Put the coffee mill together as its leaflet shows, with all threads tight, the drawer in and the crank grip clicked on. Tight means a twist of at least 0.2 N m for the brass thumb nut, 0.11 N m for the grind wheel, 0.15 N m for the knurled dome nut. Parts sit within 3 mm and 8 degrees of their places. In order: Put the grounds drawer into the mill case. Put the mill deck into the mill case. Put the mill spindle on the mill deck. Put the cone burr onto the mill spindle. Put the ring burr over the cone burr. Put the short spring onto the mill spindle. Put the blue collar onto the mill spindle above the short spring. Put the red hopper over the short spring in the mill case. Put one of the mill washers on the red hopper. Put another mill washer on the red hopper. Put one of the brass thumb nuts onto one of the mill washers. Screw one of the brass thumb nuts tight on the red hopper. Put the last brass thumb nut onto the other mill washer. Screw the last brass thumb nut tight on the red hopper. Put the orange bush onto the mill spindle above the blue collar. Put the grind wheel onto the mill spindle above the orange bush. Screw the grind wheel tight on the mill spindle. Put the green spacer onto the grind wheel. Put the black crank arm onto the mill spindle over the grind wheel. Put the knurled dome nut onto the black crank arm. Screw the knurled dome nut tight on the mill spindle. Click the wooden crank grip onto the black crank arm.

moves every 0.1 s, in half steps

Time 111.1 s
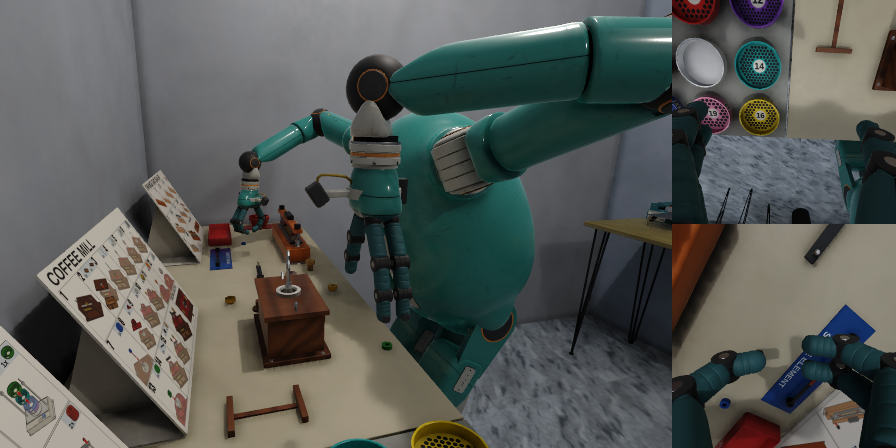C513 R430587569498600495445495417028t500477630i512522631m488522631e487496608 L511548368500600500472500596126t500575645i512426647m488426647e584483355

R457512617502470500500
R458512615502470500500
R455514617500470500500
R456516615500470500500e476520490
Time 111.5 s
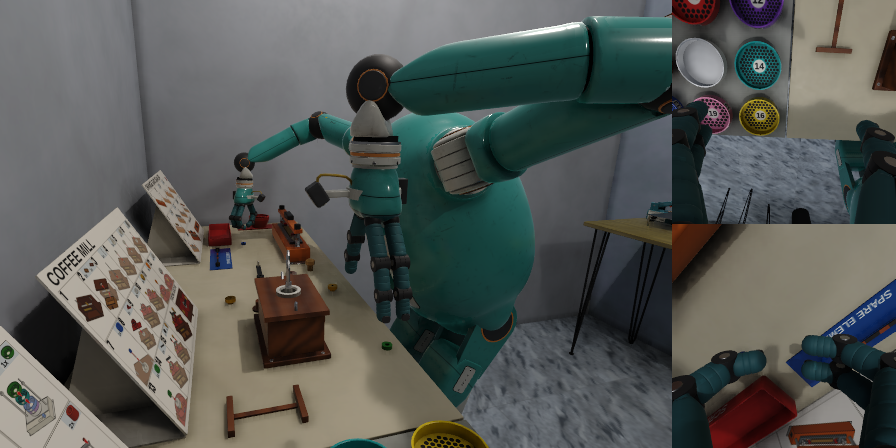C513 R419591597500600494466494406027t500477630i512522631m488522631e486498609 L511548368500600500472500596126t500575645i512426647m488426647e584483355

R463526600502474500500
R468534581501478502500
R484546550502488500500
R493542519502496500500
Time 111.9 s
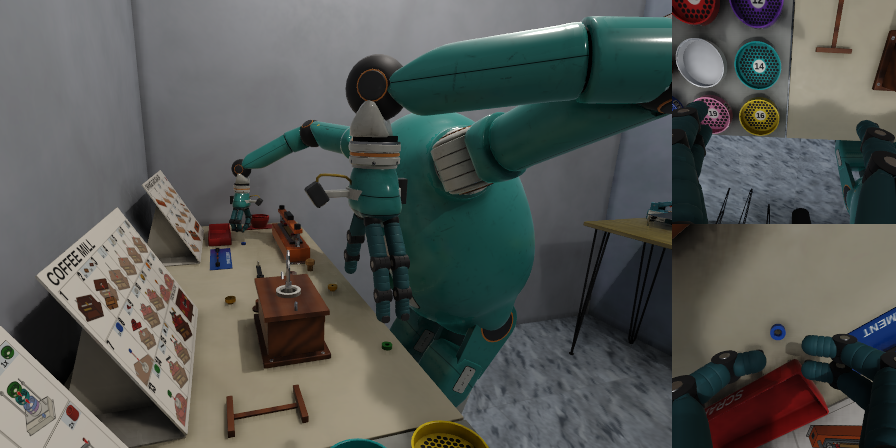C513 R413599612500600494479494403027t500477630i512522631m488522631e480505606 L511548368500600500472500596126t500575645i512426647m488426647e584483355

R500526502
R500508500
hold
hold
R502524500
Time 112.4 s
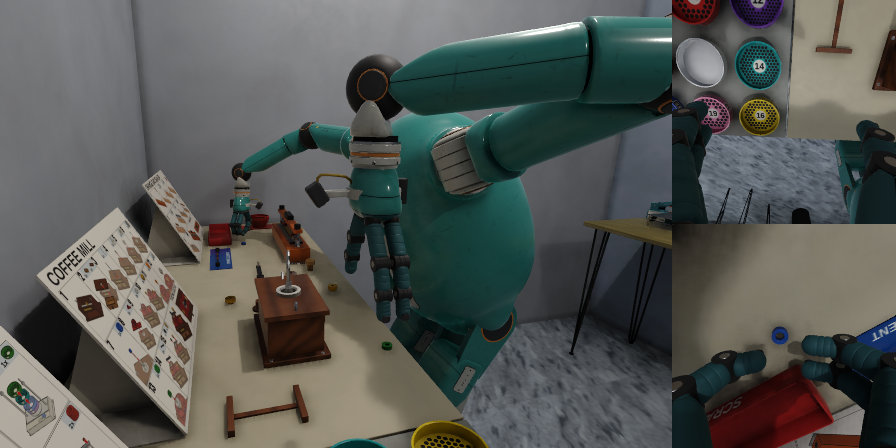C513 R413601612500600494479494402027t500477630i512522631m488522631e479507605 L511548368500600500472500596126t500575645i512426647m488426647e584483355

R503546503
R502552500
R500540500500500502500
R502524500
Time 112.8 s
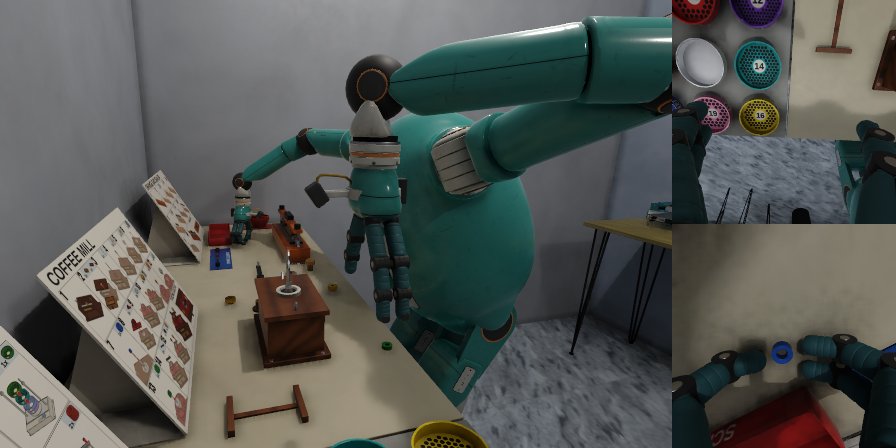C513 R414610612500600494479494402027t500477630i512522631m488522631e477512604 L511548368500600500472500596126t500575645i512426647m488426647e584483355

hold
hold
hold
Rt500504501i500495500m500495500
hold
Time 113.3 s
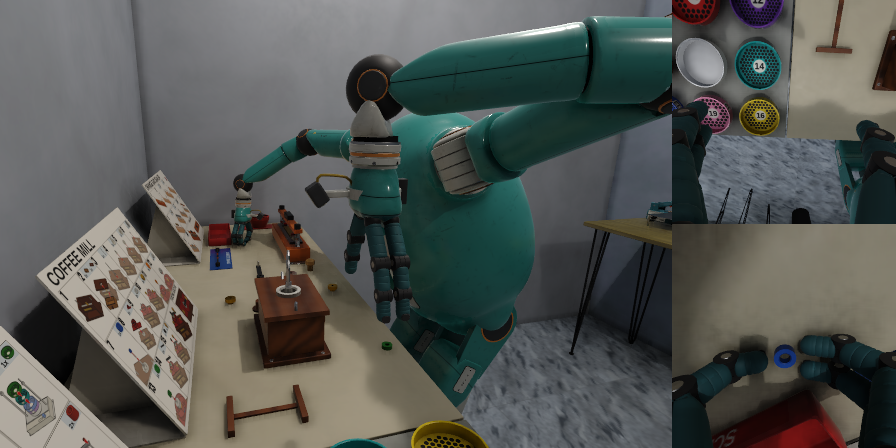C513 R414611612499600494479494402023t500480629i512520631m488519631e477513604 L511548368500600500472500596126t500575645i512426647m488426647e584483355

Ri500495500m500495500
Rt500503501i500495500m500495500
Ri500495500m500495500
Rt500503500i500495500m500495500
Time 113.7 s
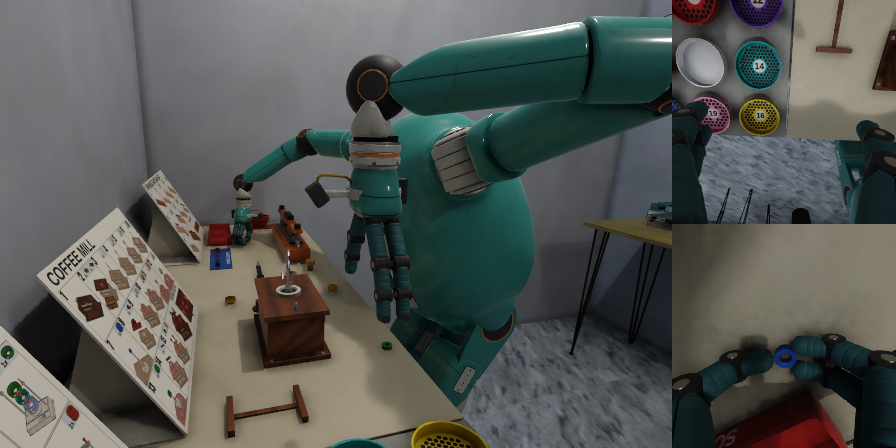C513 R414611612499600494479494402013t500483629i512514631m488513631e477513604 L511548368500600500472500596126t500575645i512426647m488426647e584483355

Rt500503500i500495500m500495500
Rt500504500i500495500m500495500
Rt500499500i500499499m500499499
Rt500501499i500499498m500498498
Rt500503497i500497497m500497497
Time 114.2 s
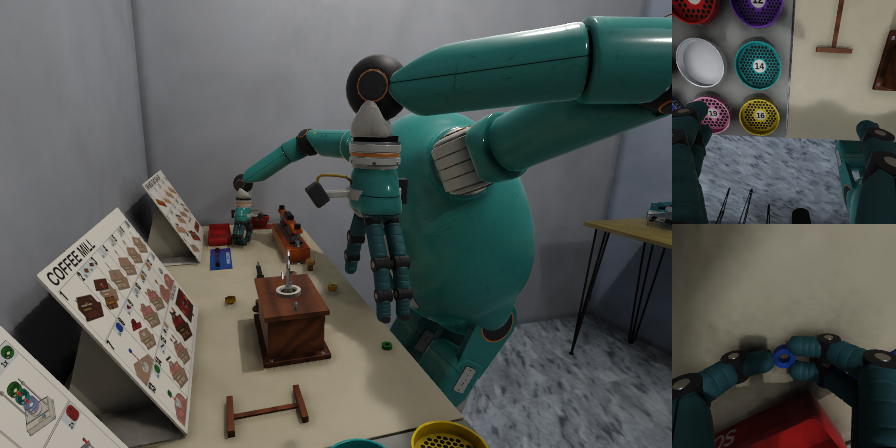C513 R414611612499600494479494402010t500484629i512511631m488511631e477513604 L511548368500600500472500596126t500575645i512426647m488426647e584483355

Rt500505498m500496498
R501486496
R502460490i500496499m500496498
R510444467m500495498
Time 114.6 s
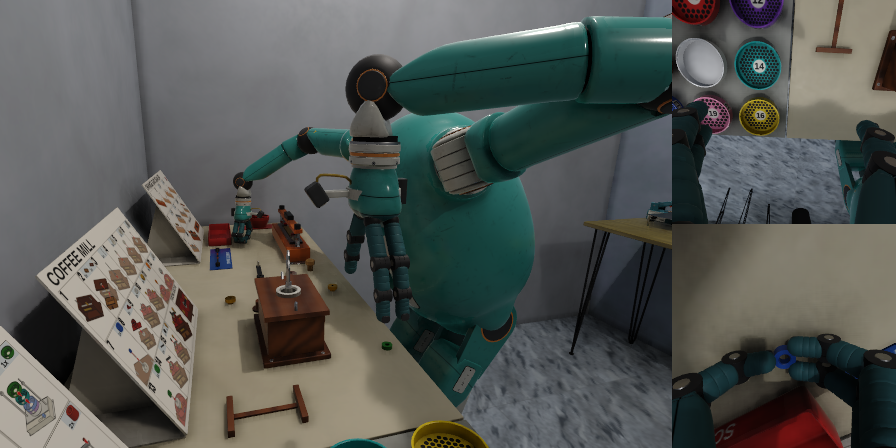C513 R414607611499600494479494402009t500485629i512511630m488511631e478510605 L510548368500600500472500596126t500575645i512426647m488426647e584483355

R523446431
R533456405500498500500
R538462394
R539464390
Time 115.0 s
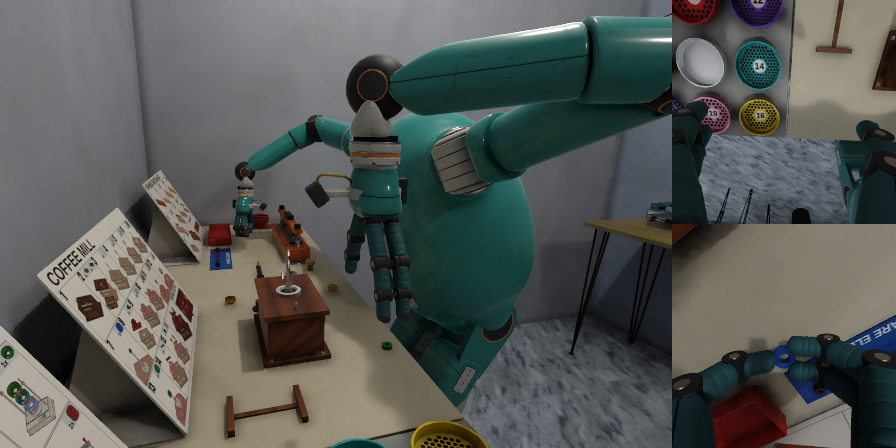C513 R421597593499600495480495402009t500485629i512511631m488511631e485500608 L511548368500600500472500596126t500575645i512426647m488426647e584483355

R539466390
R539466390
R539466390
R537466390e488490491
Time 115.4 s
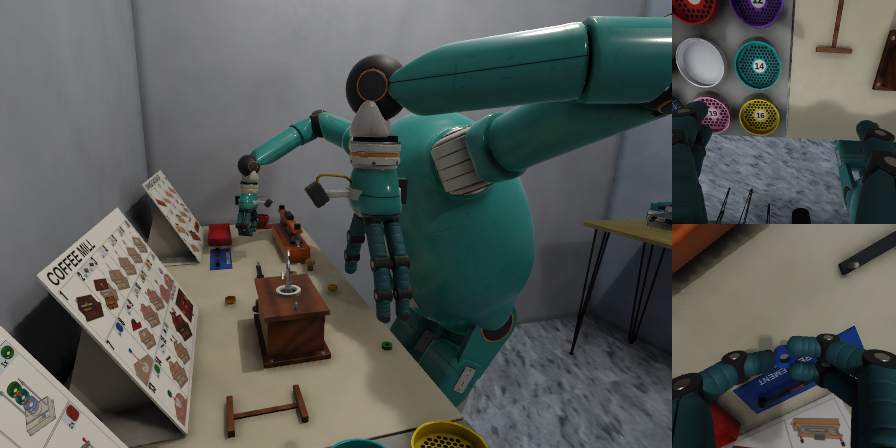C513 R429589569499600495480495402009t500485629i512511631m488511631e486497608 L511548368500600500472500596126t500575645i512426647m488426647e584483355

R539468390
R540466388
R539466390
R537464390
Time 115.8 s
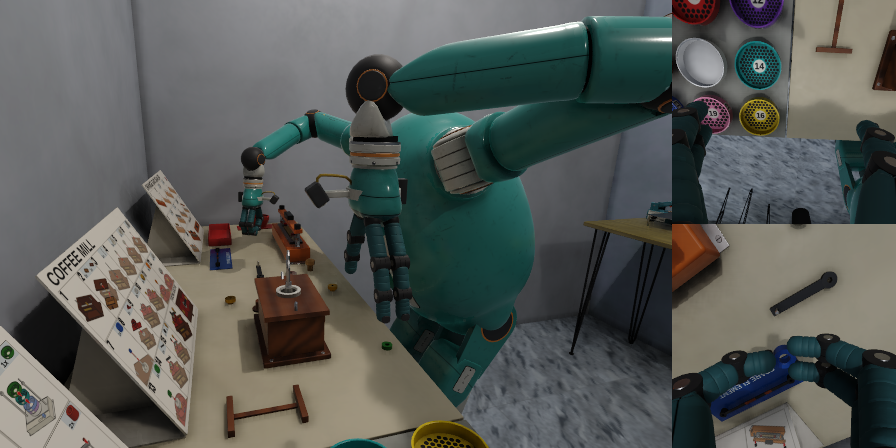C513 R438582544499600495480495402009t500485629i512510631m488511631e480497604 L511548368500600500472500596126t500575645i512426647m488426647e584482355

R539466390499498498500
R540466388
R539466390
R540466388e431508430
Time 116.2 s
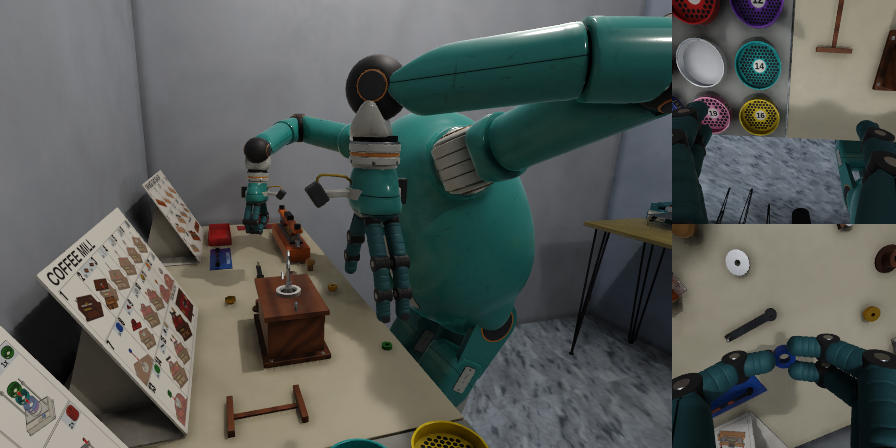C513 R447574520500600495481495402009t500485629i512510631m488511631e467501594 L511548368500600500472500596126t500575645i512426647m488426647e584482355

R539466390
R539466390
R539466390
R539466390
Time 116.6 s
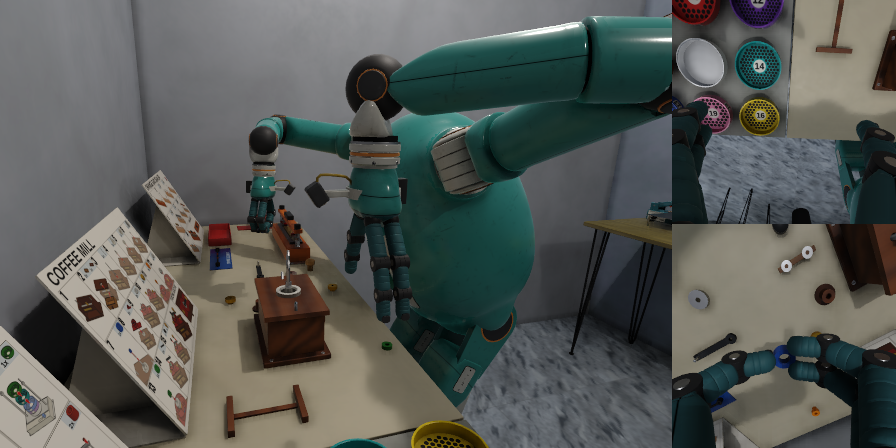C513 R454567499500600495481495402009t500485629i512510631m488511631e452502574 L511547368500600500472500596126t500575645i512426647m488426647e584483355

R539466390e458486387
R539466390498498500500
R539464390
R539466390
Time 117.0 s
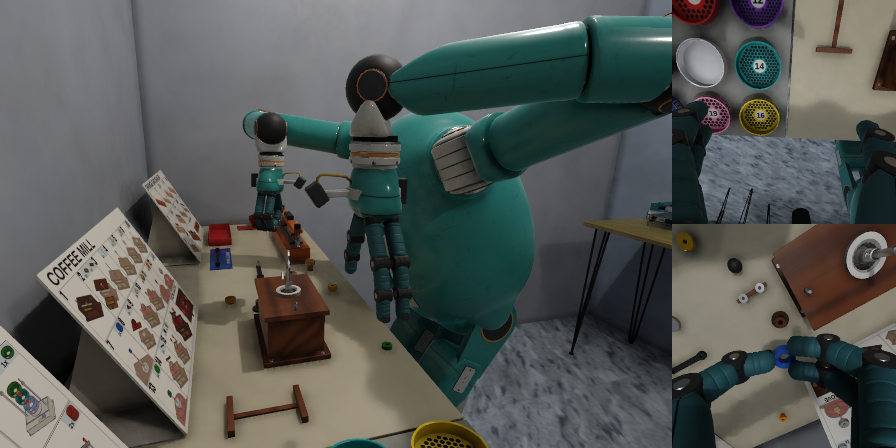C513 R464559472500600495482495402009t500485629i512510631m488511631e445499548 L511548368500600500472500596126t500575645i512426647m488426647e584482355

R539466390
R538470394
R537480400e518480391
R529500425
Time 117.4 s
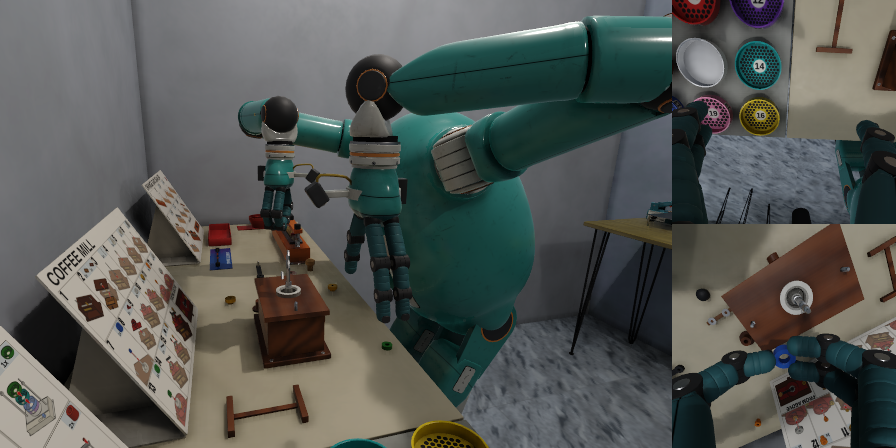C513 R472553449500600495482495402009t500485629i512510631m488511631e447495522 L511548368500600500472500596126t500575645i512426647m488426647e584482355

R513526462
R503532488
hold
R500504500
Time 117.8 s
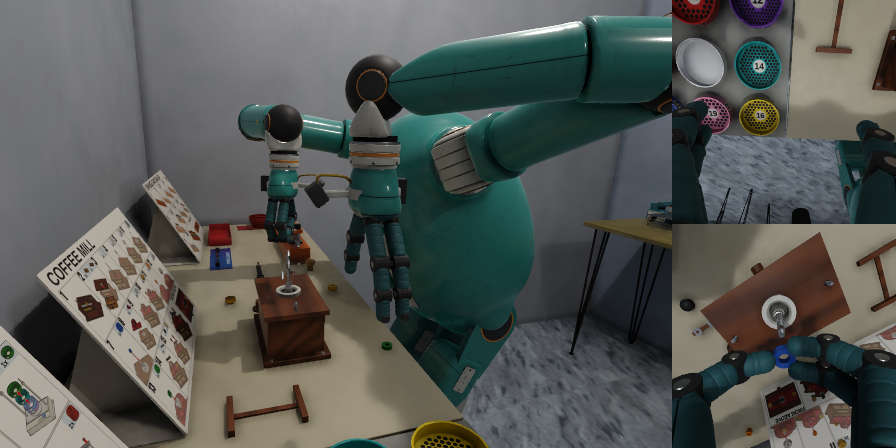C513 R474557444500600495482495402009t500485629i512510631m488511631e447498517 L510548368500600500472500596126t500575645i512426647m488426647e584482355

hold
hold
R508514500499500504500
R515528499499500506500
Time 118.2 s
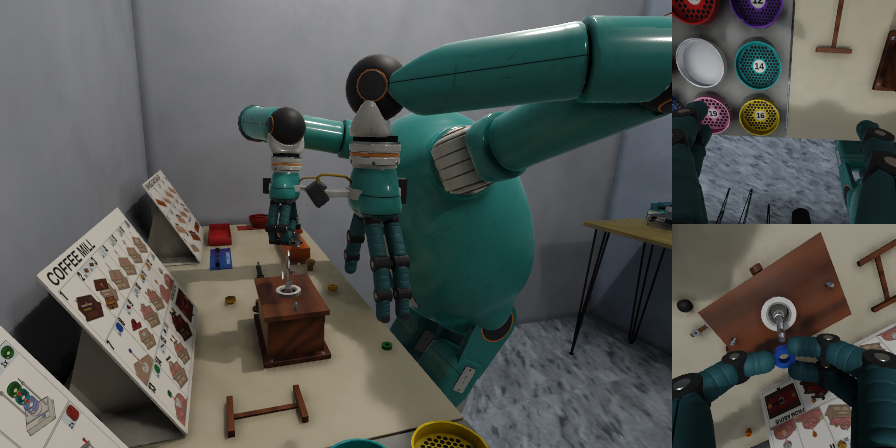C513 R475560444498600494482494402009t500485629i512510631m488511631e447498516 L511548368500600500472500596126t500575645i512426647m488426647e584482355

R511530498499498506500
R504524499
R502522500500500500500
R500522500
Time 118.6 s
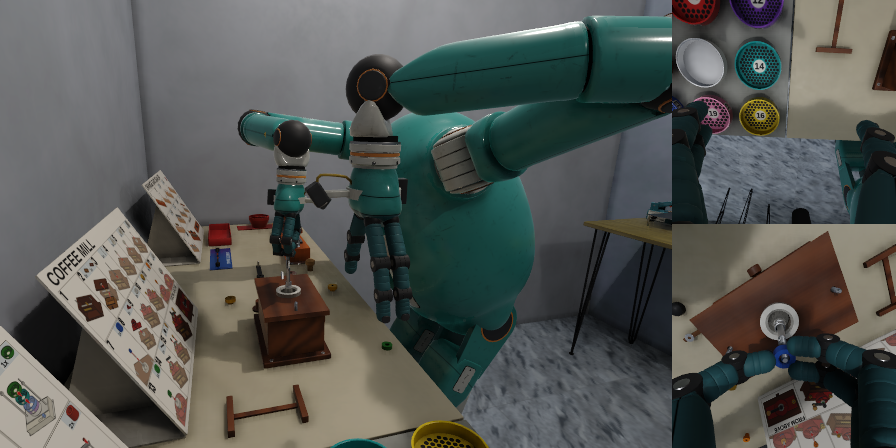C513 R476565444496600494483493402009t500485629i512510631m488511631e447501515 L511548368500600500472500596126t500575645i512426647m488426647e584482355

R500526500
R500532500
R500544500
R500552500
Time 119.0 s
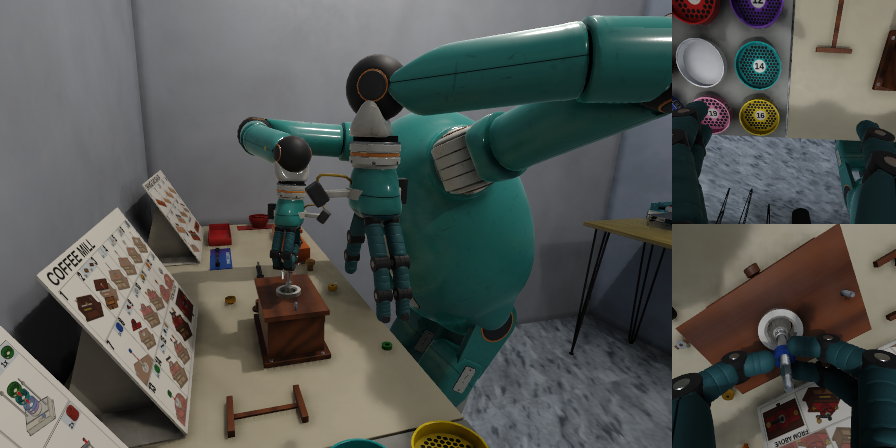C513 R476573444496600494483493402009t500485629i512510631m488511631e447505515 L511548368500600500472500596126t500575645i512426647m488426647e584482355

R502544500m500495496
R502530500
R500514500
hold
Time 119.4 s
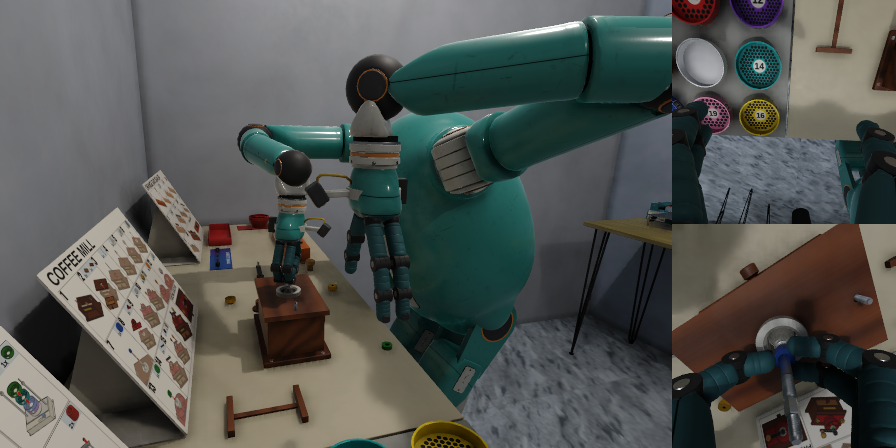C513 R477579444496600494483493402009t500485629i512510631m488511630e447510514 L511548368500600500472500596126t500575645i512426647m488426647e584482355

hold
Rt500503499i500497499m500496498
R500498500t500501500i500499500m500499500
R500496500t500499500i500501500m500501500
R500494500t500498500i500502500m500502500
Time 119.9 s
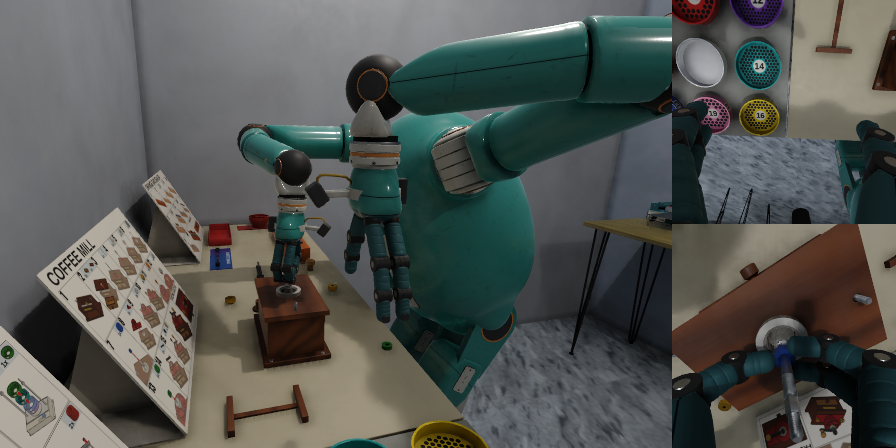C513 R477578444496600494483493402010t500484629i512511631m488511631e447509514 L511548368500600500472500596126t500575645i512426647m488426647e584482355

R500486500t500496500i500504500m500504500
R500478500t500495500i500505500m500505500
R500484500t500494500i500509500m500509500
R500494500t500497500
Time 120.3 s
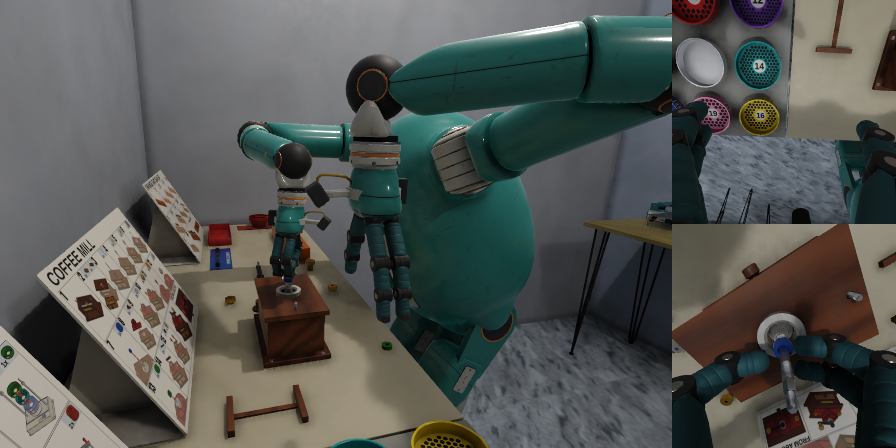C513 R477575444496600494483493402018t500480629i512515631m488516631e447508515 L511548368500600500472500596126t500575645i512426647m488426647e584482355

hold
hold
hold
Rt500494507i500506506m500506506
Rt500479516i500522515m500522515
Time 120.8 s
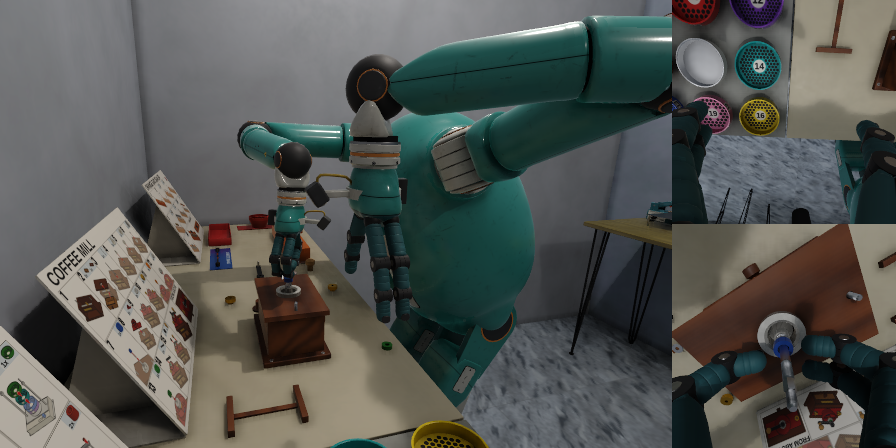C513 R477575444496600494483493402030t500476631i512523633m488523633e447508515 L511548368500600500472500596126t500575645i512426647m488426647e584482355

Rt500464517i500540516m500540516
Rt500460509i500543508m500543508
hold
Rt500482498i500514498m500514498
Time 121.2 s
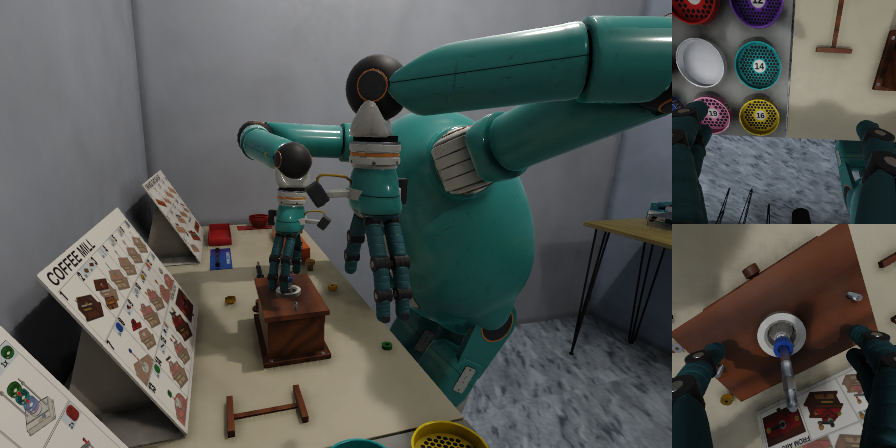C513 R477575444496600494483493402119t500433648i512569648m488569648e447508515 L511548368500600500472500596126t500575645i512426647m488426647e584482355

hold
Rt500496499
R498496501t500504500i500497500m500496500
R490482508500502500500t500512500i500489500m500488500e497482512
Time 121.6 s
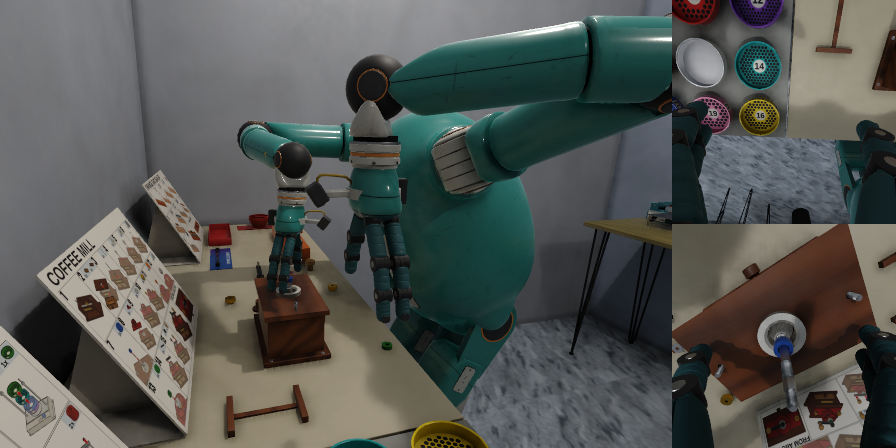C513 R477575444496600494483493402126t500426646i512572647m488573647e447507515 L511548368500600500472500596126t500575645i512426647m488426647e584482355

R474470521500504500500i500489500m500489500
R447480541500508500500t500502500i500501500m500501500
R428498561500514500500t500502501i500499501m500499501
R423508578500516498500t500500499i500497499m500497499
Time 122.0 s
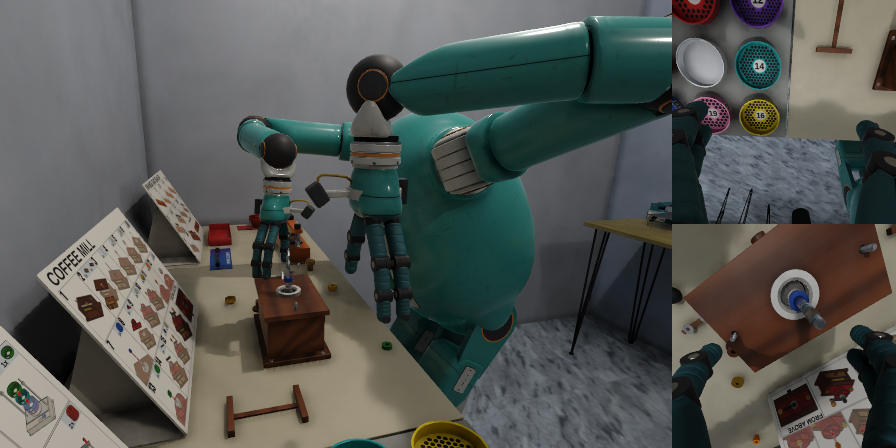C513 R466571452496600494476493403115t500434647i512566648m488566647e445505526 L511548368500600500472500596126t500575645i512426647m488426647e584483355

R437510590502516499500t500502499i500498499m500497499
R467512601502516500500t500502499i500498499m500498499e502494603
R497512606502516500500t500502500m500499500e508490601
R518510603502516500500t500506501i500496501m500496501
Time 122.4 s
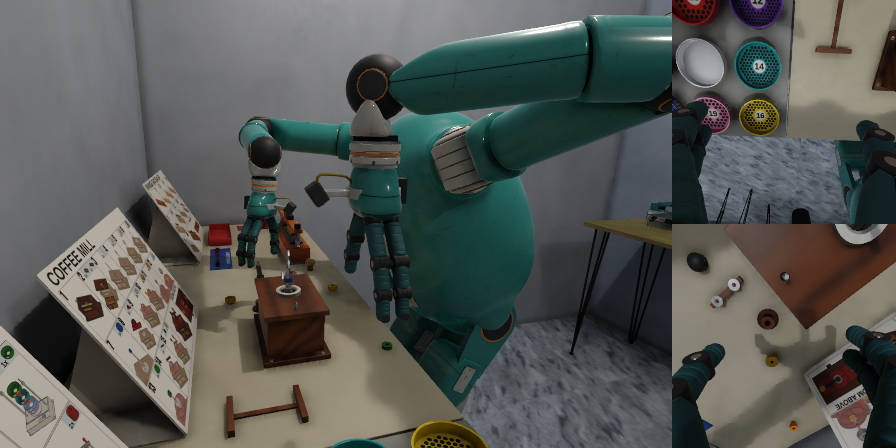C513 R458573470495600495466493406107t500437646i512562647m488562647e445504549 L510547368500600500472500596126t500575645i512426647m488426647e584482355

R529510593502514499500t500499500i500499500m500499500
R524506570500510498500t500503500i500497500m500496500
R516504545500506498500t500498499i500501499m500501499
R509502521m500502500
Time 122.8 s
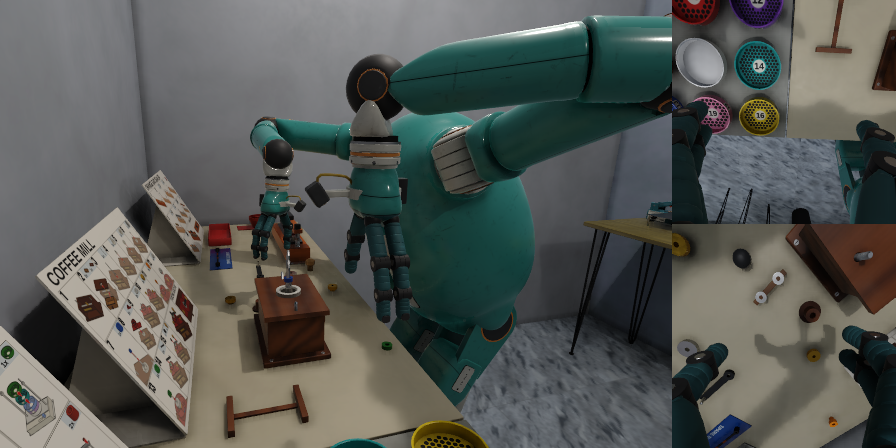C513 R463575489496600495457494410101t500440646i512559647m488558647e448504564 L511547368500600500472500596126t500575645i512426647m488426647e584482355

hold
Ri500501500
R498500500
hold
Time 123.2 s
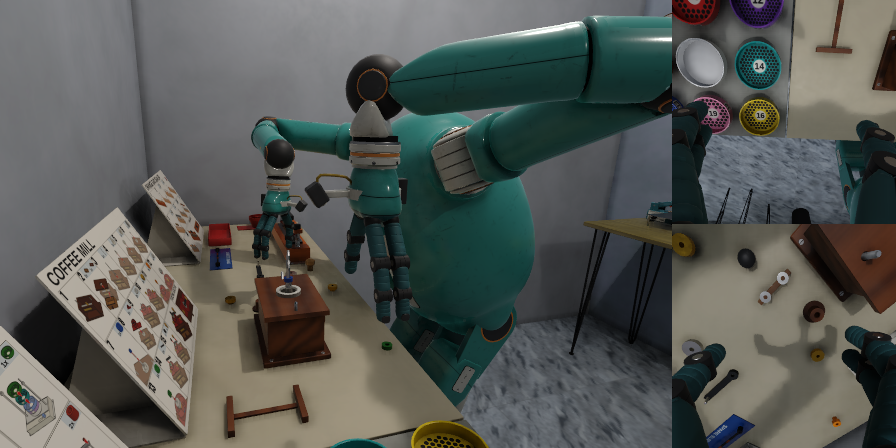C513 R463575490496600496457495410106t500438645i512561646m488561647e448504564 L511548368500600500472500596126t500575645i512426647m488426647e584482355

B499498500
B499493500
B498486500
B498481500
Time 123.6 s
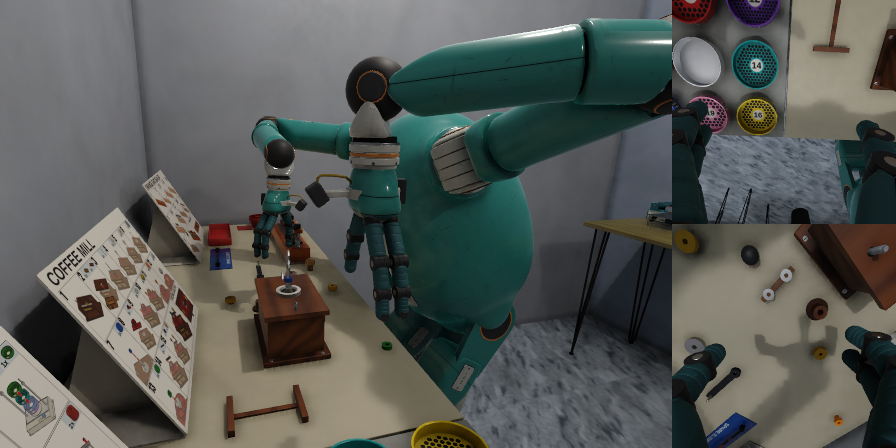C513 R463575493496600496457495410106t500438645i512561646m488561647e448504567 L510548371500600500472500596126t500575645i512426647m488426647e584482358

B497476500
B496472500
B496469500
B496467500
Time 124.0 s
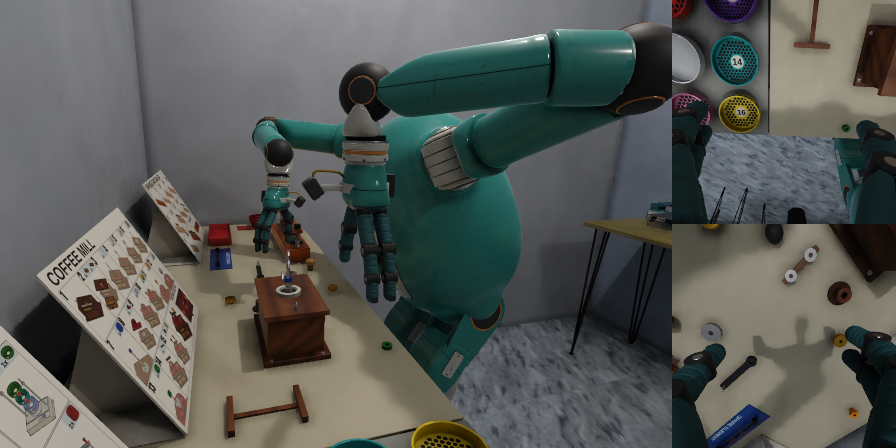C513 R461575505496600496457495410106t500438645i512561646m488561647e446504579 L508548383500600500472500596126t500575645i512426647m488426647e582482369

B496465500
B495464500
B495464500
B495465500
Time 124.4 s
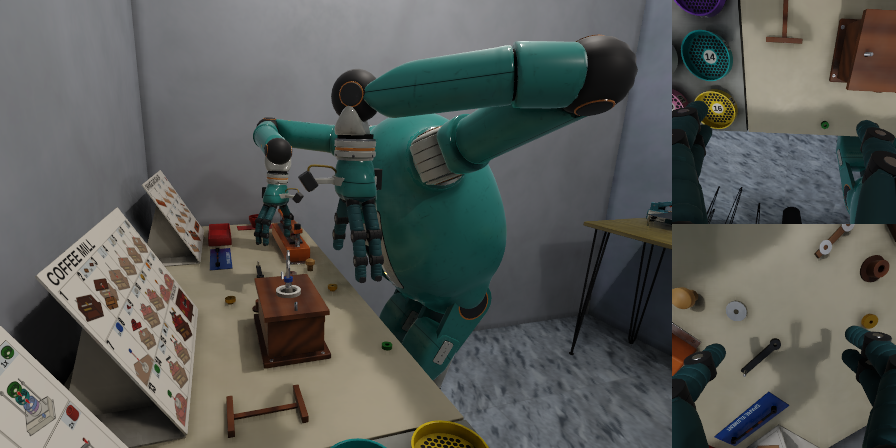C513 R459575520496600496457495410106t500438645i512561646m488561647e444504594 L506548398500600500472500596126t500575645i512426647m488426647e580482385

B496467500
B496469500
B496473500
B497477500
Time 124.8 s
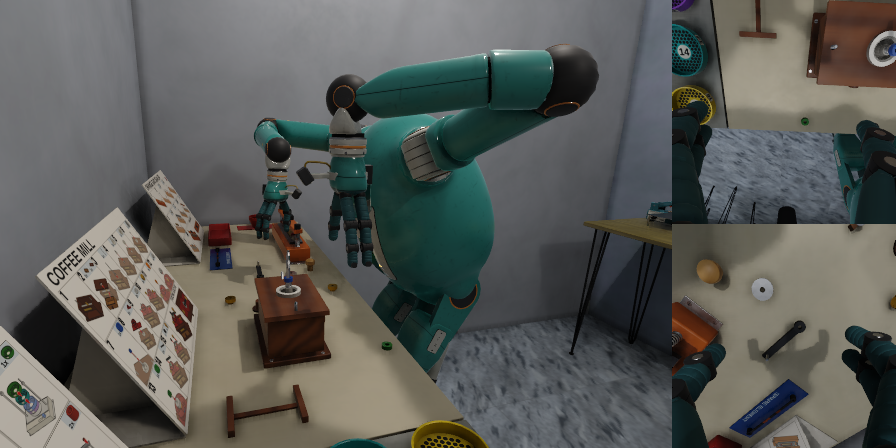C513 R457575534496600496457494410106t500438645i512561646m488561647e442504608 L504547412500600500472500596126t500575645i512426647m488426647e578482398

B498482500
B498487500
B499492500
hold
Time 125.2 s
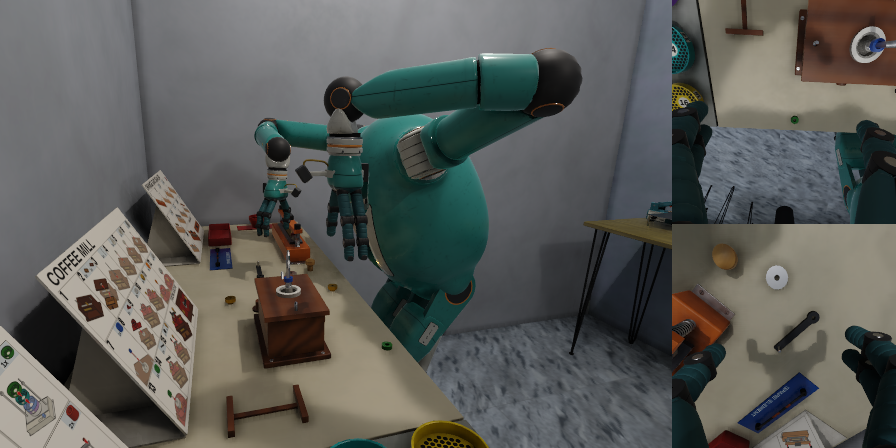C513 R456575540496600496457494410106t500438645i512561646m488561647e441504614 L503547418500600500472500596126t500575645i512426647m488426647e577482405

hold
hold
hold
hold
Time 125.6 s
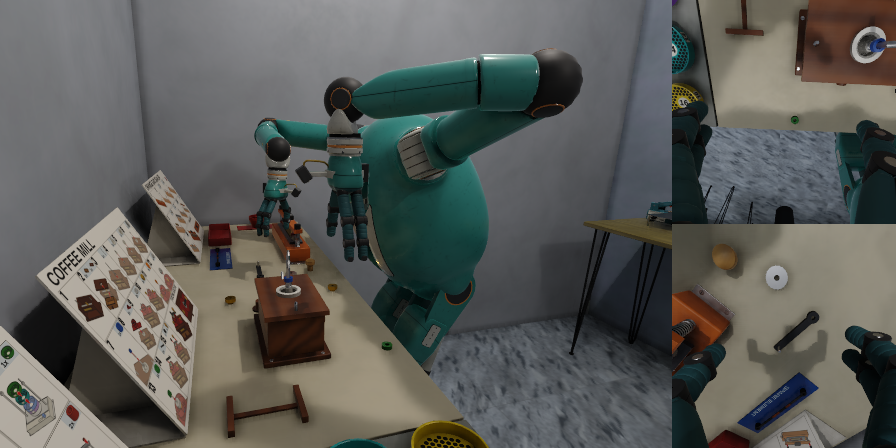C513 R456575540496600496457495410106t500438645i512561646m488561647e440504614 L503548418500600500472500596126t500575645i512426647m488426647e577482405

R486500525500504500500
R471502553500510500500
R458502578500514498500
R448502596500516498500
